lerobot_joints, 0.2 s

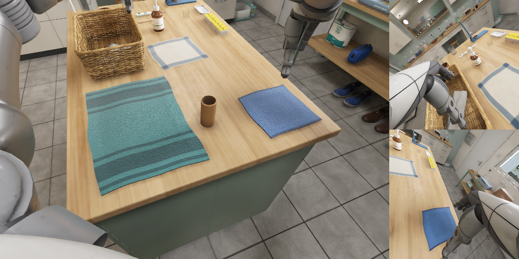R joints 97 39 -65 93 -113 91 -107, 623 20 246, 0 0 -100, 100 0 0, 104, tips 9 -10 133, 25 112 135, 7 113 135, -11 113 131. L joints 77 69 -65 68 59 -77 63, 782 583 233, 2 2 -100, -71 -70 -3, 104, tips 9 10 133, 25 -112 135, 7 -113 136, -11 -113 131. Torso joints 704. Camera 127 34 518, 59 26 -77, 41 -91 0
{"right_j1.pos": 96.7, "right_j2.pos": 38.7, "right_j3.pos": -64.6, "right_j4.pos": 93.3, "right_j5.pos": -112.9, "right_j6.pos": 90.6, "right_j7.pos": -106.9, "right_grip.pos": 100, "right_thumb_x.pos": 8.8, "right_thumb_y.pos": -9.9, "right_thumb_z.pos": 133.1, "right_index_x.pos": 24.9, "right_index_y.pos": 112.2, "right_index_z.pos": 134.9, "right_middle_x.pos": 6.5, "right_middle_y.pos": 112.7, "right_middle_z.pos": 135.3, "right_ring_x.pos": -11.4, "right_ring_y.pos": 113.1, "right_ring_z.pos": 131.3, "left_j1.pos": 76.8, "left_j2.pos": 68.8, "left_j3.pos": -65.1, "left_j4.pos": 67.9, "left_j5.pos": 59.5, "left_j6.pos": -76.5, "left_j7.pos": 63.1, "left_grip.pos": 100, "left_thumb_x.pos": 8.7, "left_thumb_y.pos": 10.2, "left_thumb_z.pos": 133.0, "left_index_x.pos": 24.6, "left_index_y.pos": -112.4, "left_index_z.pos": 134.8, "left_middle_x.pos": 6.7, "left_middle_y.pos": -112.8, "left_middle_z.pos": 135.5, "left_ring_x.pos": -11.3, "left_ring_y.pos": -113.1, "left_ring_z.pos": 131.4, "t1.pos": 703.8}

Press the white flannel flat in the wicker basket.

{"done": true}
